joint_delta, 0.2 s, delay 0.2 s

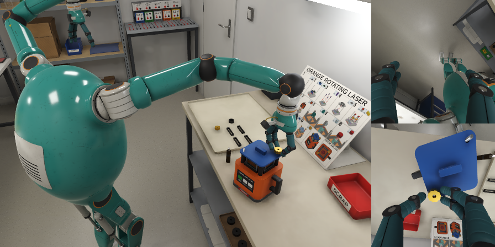R joints 99 47 104 75 81 92 21, 269 -701 184, 0 -1 -100, 53 85 -1, 28, tips 0 -23 145, 12 22 146, -12 22 146. L joints 129 94 -79 114 -51 111 -36, 300 300 391, 0 0 -100, 0 -100 0, 126, tips 0 75 145, 12 -74 147, -12 -74 147. Torso joints 484. Base. Camera -486 -869 772, 67 49 -55, 57 -82 -3

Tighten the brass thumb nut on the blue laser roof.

R522506518497472478001501t500500500i500500500m500499500 B500500500
